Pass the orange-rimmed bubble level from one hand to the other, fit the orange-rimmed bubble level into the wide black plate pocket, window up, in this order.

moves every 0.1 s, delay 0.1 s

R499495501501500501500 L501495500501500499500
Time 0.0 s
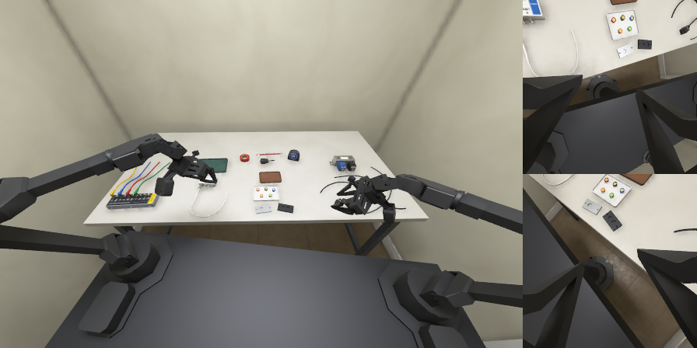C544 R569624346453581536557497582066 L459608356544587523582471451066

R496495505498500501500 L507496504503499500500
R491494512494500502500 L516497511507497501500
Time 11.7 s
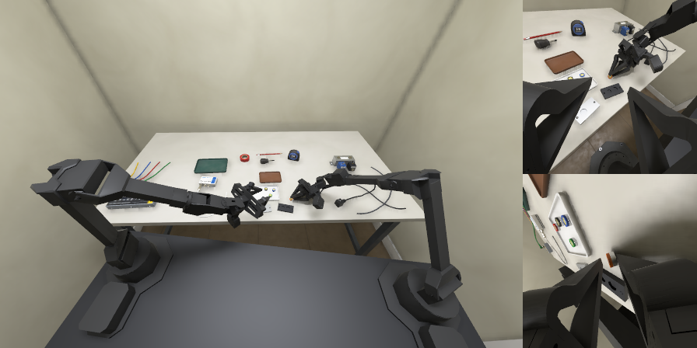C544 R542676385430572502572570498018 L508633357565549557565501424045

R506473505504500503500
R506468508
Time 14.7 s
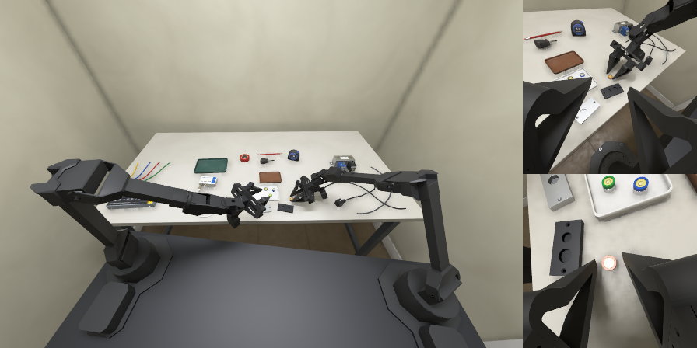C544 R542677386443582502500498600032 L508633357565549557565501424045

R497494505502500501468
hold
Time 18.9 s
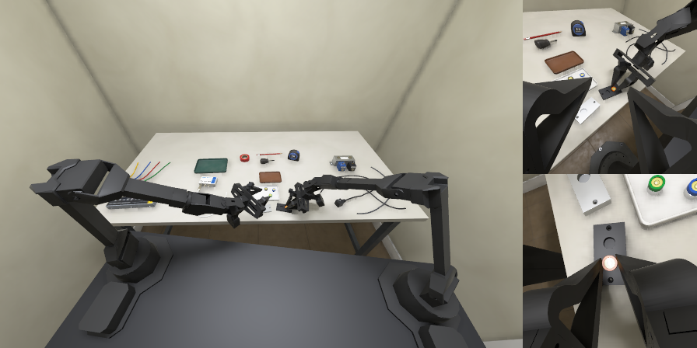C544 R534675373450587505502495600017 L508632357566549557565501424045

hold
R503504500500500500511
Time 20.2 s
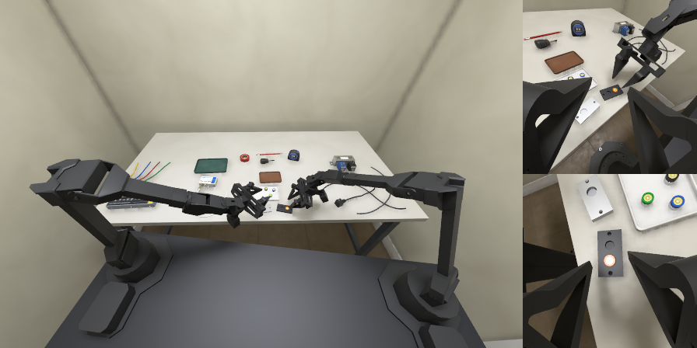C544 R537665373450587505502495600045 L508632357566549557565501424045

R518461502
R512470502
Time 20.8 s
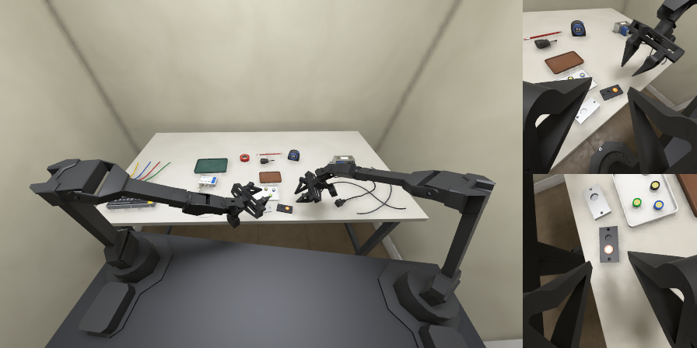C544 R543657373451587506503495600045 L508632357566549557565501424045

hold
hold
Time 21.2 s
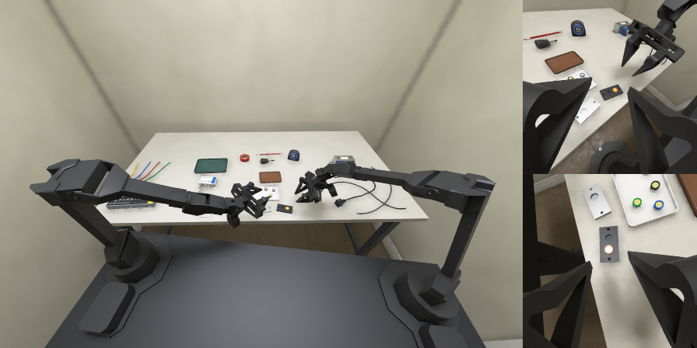C544 R543657373451587506503495600045 L508632357566549557565501424045

hold
hold
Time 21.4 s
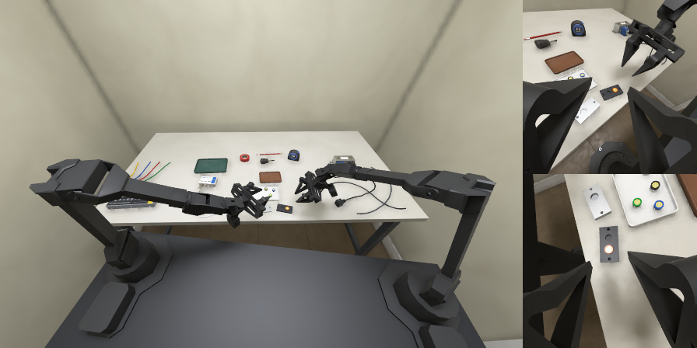C544 R543657373451587506503495600045 L508632357566549557565501424045

hold
hold
hold
hold
hold
hold
hold
hold
hold
hold
hold
hold
hold
hold
hold
hold
hold
hold
hold
hold
hold
hold
hold
hold
hold
hold
hold
hold
hold
hold
hold
hold
hold
hold
hold
hold
hold
hold
hold
hold
hold
hold
hold
hold
hold
hold
hold
hold
hold
hold
hold
L500484500501500497500
hold
hold
L501483500
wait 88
done
